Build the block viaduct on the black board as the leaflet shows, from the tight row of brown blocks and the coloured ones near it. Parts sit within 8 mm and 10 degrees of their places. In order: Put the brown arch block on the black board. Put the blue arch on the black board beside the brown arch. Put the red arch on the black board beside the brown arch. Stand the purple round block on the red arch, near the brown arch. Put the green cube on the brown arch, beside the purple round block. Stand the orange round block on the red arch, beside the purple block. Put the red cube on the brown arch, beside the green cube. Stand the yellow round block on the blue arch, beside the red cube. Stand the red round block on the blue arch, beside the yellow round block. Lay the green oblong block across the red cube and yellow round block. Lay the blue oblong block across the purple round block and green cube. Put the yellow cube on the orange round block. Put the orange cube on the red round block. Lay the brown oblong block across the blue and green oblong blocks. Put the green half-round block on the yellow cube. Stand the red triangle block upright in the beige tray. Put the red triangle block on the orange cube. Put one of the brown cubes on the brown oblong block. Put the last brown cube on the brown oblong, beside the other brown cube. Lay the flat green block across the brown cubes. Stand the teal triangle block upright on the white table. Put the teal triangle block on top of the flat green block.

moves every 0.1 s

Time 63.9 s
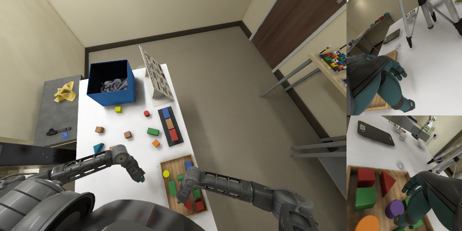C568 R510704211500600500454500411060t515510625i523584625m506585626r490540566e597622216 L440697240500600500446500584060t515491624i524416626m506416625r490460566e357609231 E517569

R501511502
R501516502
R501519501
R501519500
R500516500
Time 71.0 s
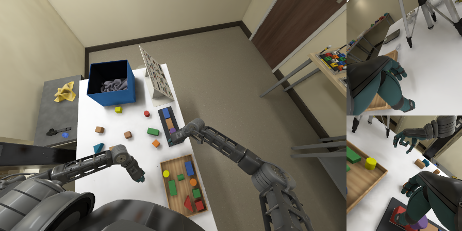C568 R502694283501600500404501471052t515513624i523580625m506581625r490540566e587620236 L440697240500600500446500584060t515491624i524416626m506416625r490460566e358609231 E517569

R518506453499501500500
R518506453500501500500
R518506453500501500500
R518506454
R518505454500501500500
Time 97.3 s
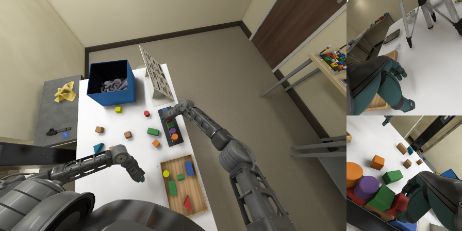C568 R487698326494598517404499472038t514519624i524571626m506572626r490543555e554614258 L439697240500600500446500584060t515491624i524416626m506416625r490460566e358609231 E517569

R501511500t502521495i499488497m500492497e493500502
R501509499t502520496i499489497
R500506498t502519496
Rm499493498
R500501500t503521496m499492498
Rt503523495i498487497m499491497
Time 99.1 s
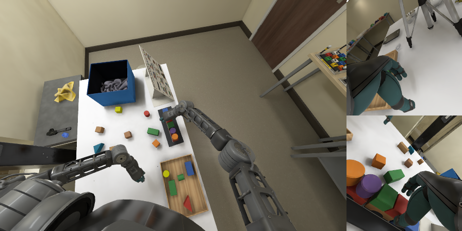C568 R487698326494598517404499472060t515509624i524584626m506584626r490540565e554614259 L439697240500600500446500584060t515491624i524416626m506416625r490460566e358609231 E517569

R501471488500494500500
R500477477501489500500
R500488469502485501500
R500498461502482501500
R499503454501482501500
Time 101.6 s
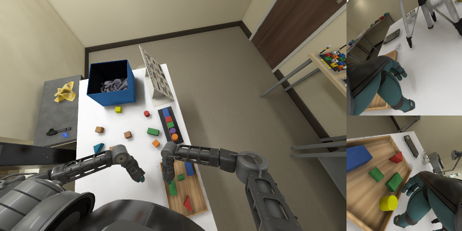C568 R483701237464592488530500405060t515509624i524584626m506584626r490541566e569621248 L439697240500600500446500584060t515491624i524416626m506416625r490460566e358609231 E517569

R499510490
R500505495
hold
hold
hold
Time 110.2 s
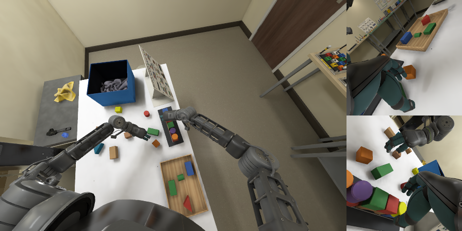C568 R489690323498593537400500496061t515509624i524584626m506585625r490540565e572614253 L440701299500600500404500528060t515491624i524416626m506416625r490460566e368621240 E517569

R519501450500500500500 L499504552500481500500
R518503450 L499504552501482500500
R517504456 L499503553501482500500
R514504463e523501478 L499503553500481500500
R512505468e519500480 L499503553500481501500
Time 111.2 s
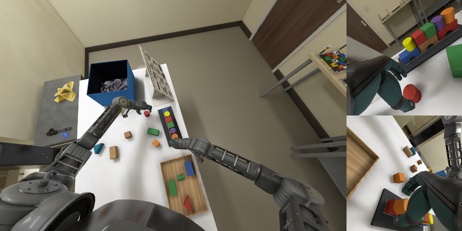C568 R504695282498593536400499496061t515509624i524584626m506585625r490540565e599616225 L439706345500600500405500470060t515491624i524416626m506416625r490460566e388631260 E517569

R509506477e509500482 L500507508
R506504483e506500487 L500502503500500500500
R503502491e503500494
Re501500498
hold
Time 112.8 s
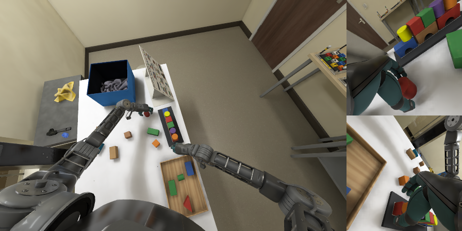C568 R506696276498593536400499496061t515509624i524584626m506585625r490540565e602616219 L440718346499600501405499469060t515491624i524416626m506416625r490460566e395634263 E517569

Lt500488500i500511500m500512500
Li500512500m500512500
Lt500494500i500503500m500503500
Lt500490499i499505499m500505499r500500499
Lt502474493i498512497m500512496r500500497
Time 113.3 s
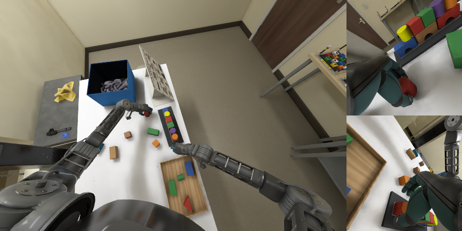C568 R506696276498593536400499496061t515509624i524584626m506585625r490540565e602616219 L439718346499600501405499469038t515479625i524426626m506426625r490460566e395634263 E517569

Lt504461485i498521494m499521492
Lt504460483i498522493m499521491r500500497
L500498500t504459483i498525493m499524491r500500497
L501490500t504461484i497524493m500523492
L505481501500499500500t503463486i497522494m500520493r500500497
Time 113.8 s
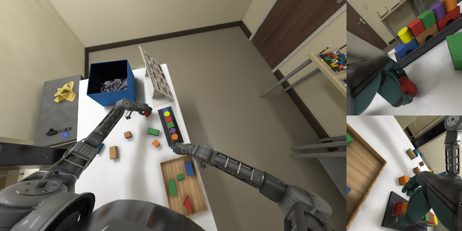C568 R506696276498593536400499496061t515509624i524584626m506585625r490540565e602616219 L440715346499600501405499469035t516478624i524428625m506429625r490459561e394633262 E517569

L516474502500497500500t502468489i497517496m500516495r500499497
L529470504500494500500t501475493i499513497m500512496
L538472504500492500500t501482495i499510498m500509497r500499497
L542475505500492500500t500487497i499508499m500507498e514507501
L543476505500492499500t500490498i499507499m500506498r500499498
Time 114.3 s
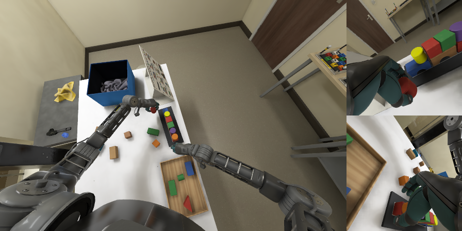C568 R506696276498593536400499496061t515509624i524584626m506585625r490540565e602616219 L458700348499600501410499457036t515479624i524428626m506428625r490458557e395634262 E517569

L543476505500492499500t500487497m500507498
R500500500 L540478505500492500500t501479495i499511498m500510497
L537480504500491500500t502473493i498514497m500513496r500499500
L529488503500494500500t503470491i498515496m500515495
L519496502
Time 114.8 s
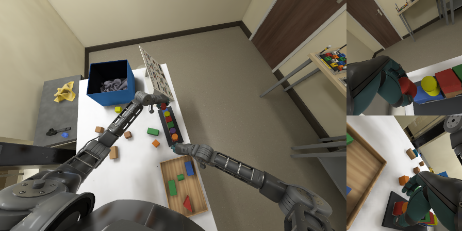C568 R506696276498593536400499496061t515509624i524584626m506585625r490540565e602616219 L477691350499600501416500446035t515479624i524429626m506429625r490457556e405637264 E517569

L509499501t503471491m500514495
L502500500500500500500t503472492i498514497m500513496
Lt503474493i498513497m500512496
Lt502476493i498512497
L500502500t502479495i498510498m500510497
L500508500t502481495m500509497
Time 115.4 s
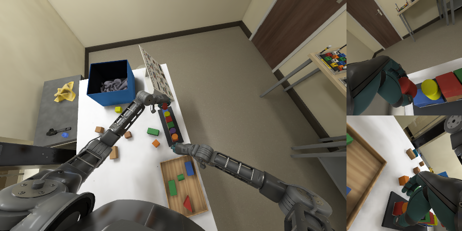C568 R506696276498593536400499496061t515509624i524584626m506585625r490540565e602616219 L478691350499600501416500446036t515479624i524428626m506429625r490457556e407637265 E517569

L500516500t502481496i498509498
L500520500t501482496
L500522499t501479495i499511497m500510497
L500518499t502477494
L500512499t502475493i499512497m500511496
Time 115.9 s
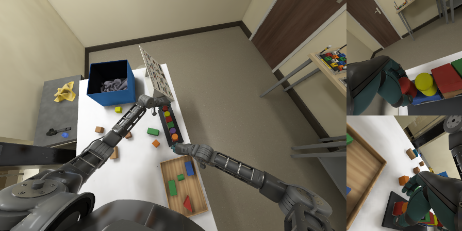C568 R506696276498593536400499496061t515509624i524584626m506585625r490540565e602616219 L478701350499600500416499446036t515479624i524428625m506429625r490457556e409638265 E517569

L500508499t502474493i498513497m500512496
L500507498t502472492i498514497m500513496
hold
L501501500
Lt503473493
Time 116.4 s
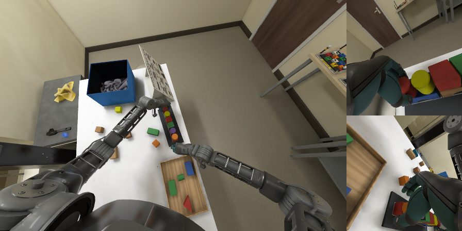C568 R506696276498593536400499496061t515509624i524584626m506585625r490540565e602616219 L478704349499600501416500446035t515479624i524429626m506429625r490457556e410638264 E517569

Lt503474493i498513497m500512496
Lt502481496i498509498m500509498
Lt500493499i499503499m500503499
Lt500501500i500499500m500499500
Lt500503500i500497500m500497500
Lt500505500i500495500m500495500
Lt500512500i500486500m500486500r500502504
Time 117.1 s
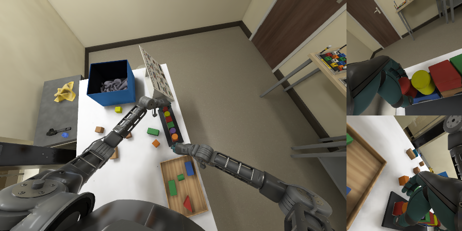C568 R506696276498593536400499496061t515509624i524584626m506585625r490540565e602616219 L479704349499600501416500446041t515482625i524426626m506426625r490457556e410638264 E517569

Lt500510500i500489500m500489500r500501505
Lt500506500i500493500m500493500r500501505
Li499499500r500501505
Lr500501505
L500498500i500501500r500501504
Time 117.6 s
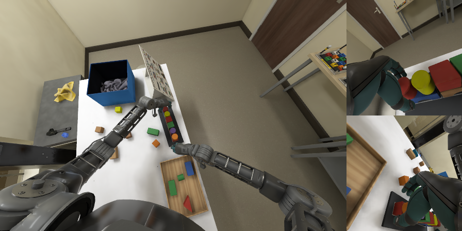C568 R506696276498593536400499496061t515509624i524584626m506585625r490540565e602616219 L478704349499600501416500446062t515492625i524415626m506415626r490459564e410638264 E517569

L500490500
L500480499
L499467498
L497459495500499500500
L492467486500493500500
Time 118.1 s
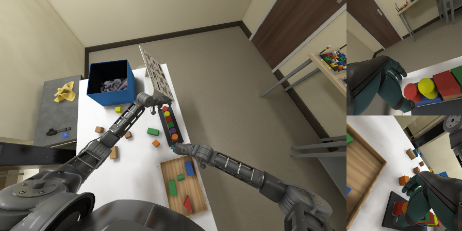C568 R506696276498593536400499496061t515509624i524584626m506585625r490540565e602616219 L478691348499600501416500445062t515492625i524415626m506415626r490459566e406637264 E517569

L487481475499487500500e487506470
L482495465499484500500e487508458
L480503463500483500500e487507452
L479510465500482500500e492506451
L481514468500482500500
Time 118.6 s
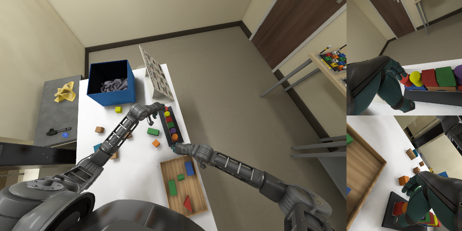C568 R506697276497593536400499495061t515509624i524584626m506585625r490540565e602616219 L468688331499600501436500423062t515492625i524415626m506415626r490459566e399641241 E517569

L483518469500483500500
L484521470500483500500
L483523470499482501500
L484523471499482501500e510496459
L486521476500484500500e503495470
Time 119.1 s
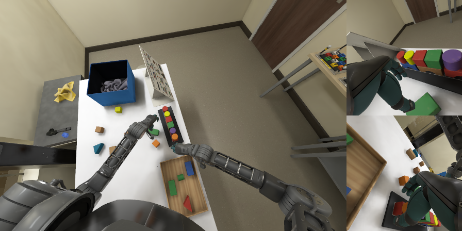C568 R506696276498593536400499496061t515509624i524584626m506585625r490540565e602616219 L459699315499600500465499406062t515492625i524415626m506415626r490459566e402641217 E517569

L489518481500487500500e499495480
L493516487500492501500e495496491
L496515492e494497498
L498510497
L499504499500500500500
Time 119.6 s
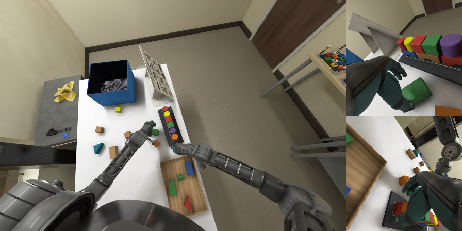C568 R506697276498593536400499496061t515509624i524584626m506585625r490540565e602616219 L455707308498600500477500403062t515492625i524415626m506415626r490459566e400639211 E517569

hold
L500500500
L500501500
L500506500
L500513500
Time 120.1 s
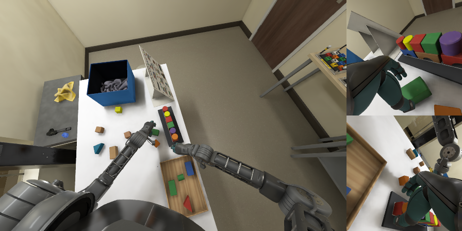C568 R506697276498593536400499496061t515509624i524584626m506585625r490540565e602616219 L455709308498600500477500403062t515492625i524415626m506415626r490459566e401639211 E517569

L500517500500501500500
L501518500
L500517500
L500514500501500499500
L500508500
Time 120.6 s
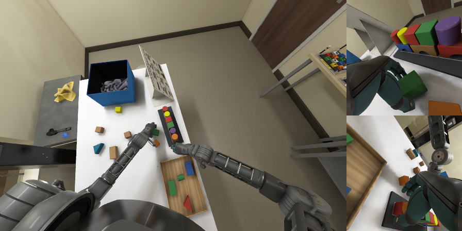C568 R506697276498593536400499496061t515509624i524584626m506585625r490540565e602616219 L455718308499600501476501403062t515492625i524415626m506415626r490459566e402640212 E517569

hold
L500500500
hold
Lt500495500i500505500m500506500
Lt500489500i500511500m500512500
Lt500489500i500512500m500512500
Lt500490500i500505500m500506500
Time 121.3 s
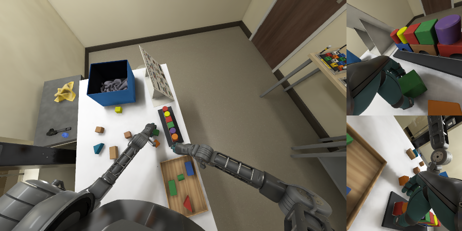C568 R506696276498593536400499496061t515509624i524584626m506585625r490540565e602616219 L455718308499600501476501403043t515483625i524425626m506425626r490459566e403640212 E517569

Lt500497500i500505500m500505500
Lt500494499i499505499m500505499
Lt502477494i498514497m500513496r500500498
Lt504461486i498520494m499519492r500500497
L500498500t504459485i498520494m499519492
L501489501i498522494m499521492r500500497
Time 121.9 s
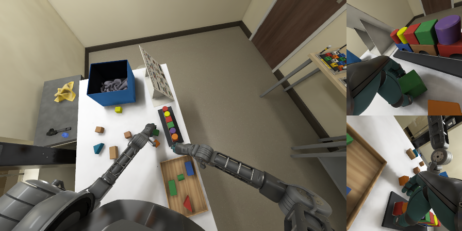C568 R506696276498593536400499496061t515509624i524584626m506585625r490540565e602616219 L455717308499600501476501403037t515480624i524428625m506428625r490459563e403640212 E517569

L502480502500501500500t503464487i498520494m499519493r500500497
L505475504500505500500t502469491i498517496m499516495
L508473506500510500500t502476494i498514497m500513496r500500497
L510474509500514500500t501482496i499511498m500510497
L511477510499516500500t501487497i499508498m500508498r500499497
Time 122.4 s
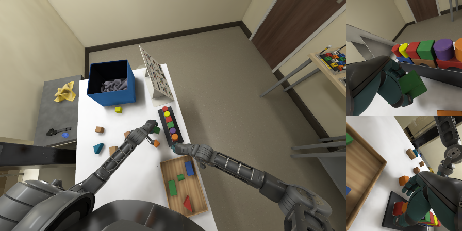C568 R506696276498593536400499496061t515509624i524584626m506585625r490540565e602616219 L459704311499600501461501408038t515481625i524428626m506428625r490459559e395639218 E517569

L512477511499517500500t501490498i499506499m500506498
L514477511500518500500t501490498r500499498
L514478511500518500500t501484497i499508499m500508498r500499499
L514479512500517500500t502475494i499512497m499511496
L514482512500517500500t502468491i498516496m499515495
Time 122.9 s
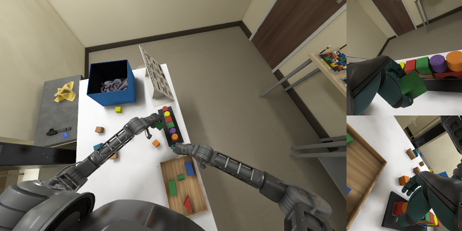C568 R506697276498593536400499496061t515509624i524584626m506585625r490540565e602616219 L466693317499600501435500424038t515482624i524429626m507429625r490458557e386635236 E517569

L515485512499518499500t502469491i498515496m499514495
L517486515499518499500r500499499
L520487518500517500500t503471493
L522492519500517500500t503473493i499514497m500513496
L522496519500517500500t502475494i499513497m500512496
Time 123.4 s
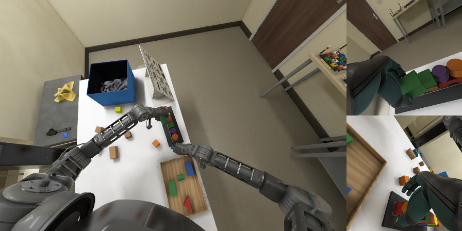C568 R506697276498593536400499496061t515509624i524584626m506585625r490540565e602616219 L477687326499600500412499452037t515481624i524429626m506429625r490457556e387632256 E517569

L519499516500517500500t502478495i499511498m500510497
L515501513500516499500t501481496i499509498m499509498
L512504511500510499500t501483497m499508498
L510505508500504500500t501485497i499508498
L506504504t501484497
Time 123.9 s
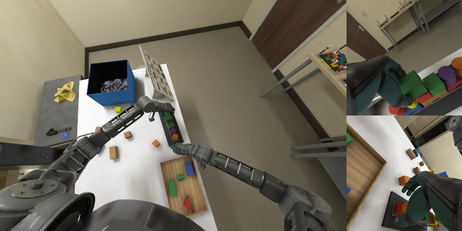C568 R506697276498593536400499496061t515509624i524584626m506585625r490540565e602616219 L485688332499600500405499470038t515482624i523429626m506429626r490457556e395631268 E517569

Lt502481496i499509498
L500500500t502477495i499511498m500510497
Lt502475494i499512497m500511496
L501500501m500512496
L500504502t502476494
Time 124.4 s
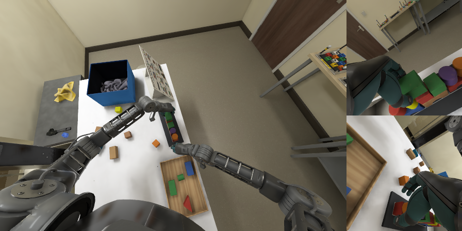C568 R506697276498593536400499496061t515509624i524584626m506585625r490540565e602616219 L485689333499600500405499470038t515481624i524429625m506429625r490457556e396632268 E517569

L499509503500499500500t502477494m500511496
L499510503
L500508501
L500506501
L500505500t502475494
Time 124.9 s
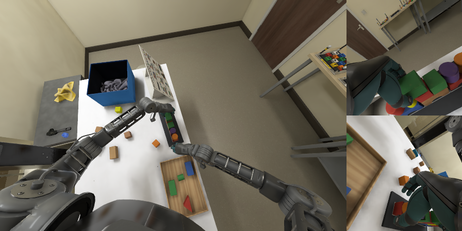C568 R506697276498593536400499496061t515509624i524584626m506585625r490540565e602616219 L485693334499600500405499469038t515481624i524429625m507429625r490457556e397632268 E517569

L500503500
hold
hold
R504502492497499499500t500504500i500498500m500498500 Lt501487498i499506499m499506498
R509503482494497499500t501519498i499491499m500491498r500500499 Lt500501500i500501500m500501500
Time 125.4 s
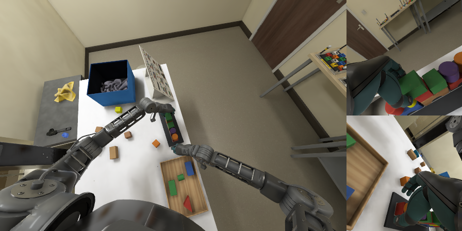C568 R507697273498594533400500494057t515511624i524583626m506584625r490540565e602616219 L485694334499600500405499469038t515482624i524429625m506429625r490457556e397633268 E517569

R514505469490495498500t500507500i500497500m500497500r500500501e512487499 Lt500502500i500498500m500498500
R518507460487494498500t501522496i499488499m500488498r500500498e514484498 Lt500504500i500496500m500496500
R520508457486493498500t499492501i501502500m500502501r500500501 Lt500509500i500488500m500488500r500501502
R521508457485493498500 L500499500t500510500i500487500m500488500r500501505
R518508462486493498500 L500490500t500506500i500491500r500501506
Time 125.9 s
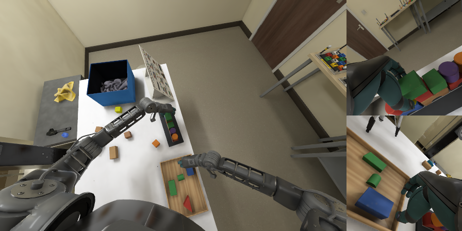C568 R517701250499600509402500482048t515516625i524579625m506580625r490540566e609609217 L485693333499600500405499469061t515492624i524416626m507417625r490458559e397632268 E517569

R514507470487493498500 L499479500t500501500r500501505
R509510479492496498500 L494471503r500501505
R505512487497499499500 L488468507r500502504
R502508493 L481474510r500501503
L477483513
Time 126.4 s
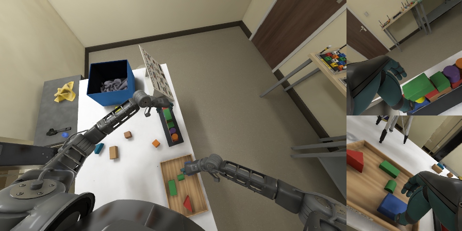C568 R521705242500600500403500478052t514513625i524580625m506581625r490540566e610608215 L478679337499600501405499469062t515492624i524415626m507415625r490460565e391628270 E517569

L479490512
R500500500 L485493509
L493497504
hold
hold
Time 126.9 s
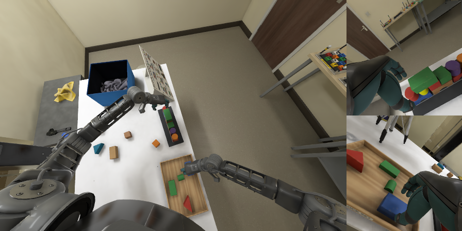C568 R521705242500600500403500478052t514513625i524580625m506581625r490540566e610608215 L473676340499600500405499469062t515492624i524415626m507415625r490460566e388626271 E517569

R500507500 L500500500
R500514501499500500500
R500517500
R500515500499501500500
R500508500
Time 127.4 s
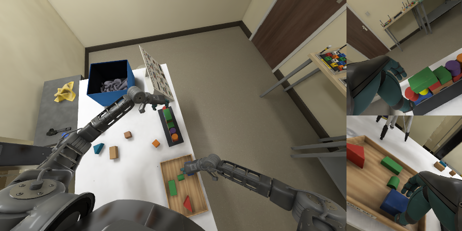C568 R521712242500600498402500478052t514513625i524580625m506581625r490540566e607612216 L473676340499600500405499469062t515492624i524415626m507415625r490460566e388626271 E517569

R500502501
hold
hold
Rt501506500i500495500m500494500
Rm500490500
Ri500495500m500495500
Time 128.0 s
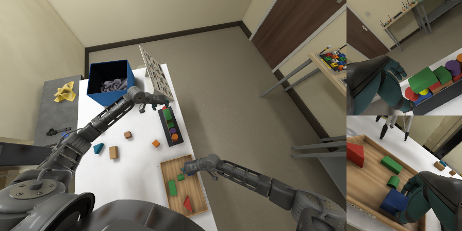C568 R521712242500600498402500478042t515518625i524576625m506574625r490540566e607612216 L473676340499600500405499469062t515492624i524415626m507415625r490460566e388626271 E517569

Rt500505500i500495500m500495500
R500499500t500500499m501500500
R499490501t500501499i500499500e504493503
R498479506t501517496i499494499m500492497r500500499
R494471518500499500500t503535490i498486497m499484494r500500497
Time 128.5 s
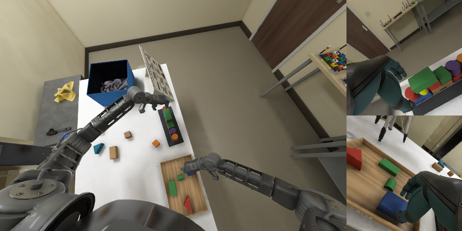C568 R520706244500600498402500478028t516527623i524570625m507569624r490540566e608609217 L473676340499600500405499469062t515492624i524415626m507415625r490460566e388626271 E517569

R488469530t505543483i497479494m499478492
R483470538500498501500t503529488i498483495m499485495r500500497
R482473540t497475508i502510503m500512505r500500502
R483474540500499500500i502511503
R483474541500498500500r500500503
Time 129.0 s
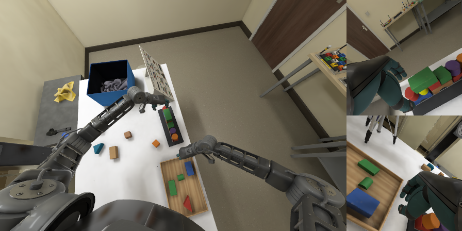C568 R512691265500600499403499475024t515529623i524568625m506568625r490540565e604607229 L473676340499600500405499469062t515492624i524415626m507415625r490460566e388626271 E517569

R482474542
R482475541500499500500
R483476541500498500500
R482477542500498500500
R481480544
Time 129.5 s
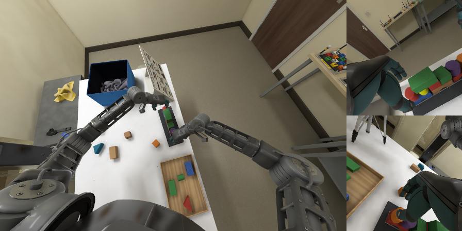C568 R502678288500600498404499472032t515523624i524570625m506571625r490540566e594605245 L473676340499600500405499469062t515492624i524415626m507415625r490460566e388626271 E517569

R481485544500499500500
R481492544500498500500
R482497542
R486503531500499500500
R491506519
